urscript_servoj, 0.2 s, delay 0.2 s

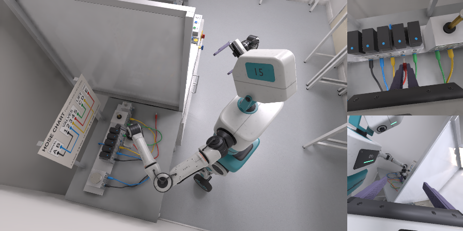R joints 29 31 25 123 -58 92 -43, 341 -171 353, 11 99 -7, 92 -8 39, 128. L joints 55 77 -51 98 -111 83 50, 490 508 57, 28 17 -94, 52 -86 0, 12. Torso joints 391. Base. Camera 8 609 1243, 30 -33 -89, -72 -69 1
servoj([0.5065, 0.5486, 0.4335, 2.1497, -1.0180, 1.6113, -0.7584]) # right
rq_move(0) # right
servoj([0.9537, 1.3439, -0.8922, 1.7169, -1.9454, 1.4420, 0.8722]) # left
rq_move(230) # left
set_torso([0.391])
set_base([0.000, 0.000, 0.0000])

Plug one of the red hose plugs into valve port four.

servoj([0.9537, 1.3465, -0.8929, 1.7151, -1.9453, 1.4395, 0.8712]) # left
rq_move(254) # left
